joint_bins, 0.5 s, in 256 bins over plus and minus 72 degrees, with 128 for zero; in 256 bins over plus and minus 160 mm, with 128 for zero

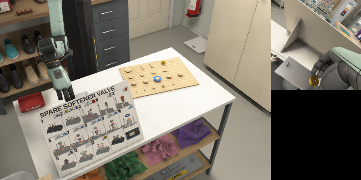R joints -20 30 96 11 -91 -14, 665 271 154, -1 1 -100, 79 62 0, 34, tips 20 30 149, 31 83 150, 8 83 150, -13 48 78. Torso joints 631. Base. Camera 1536 791 1042, -73 -16 -66, -20 98 -1

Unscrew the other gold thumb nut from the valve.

110 128 127 73 120 203 75 128 128 128 128 128 128 128 128 128 128 128 129 128 128 128 128
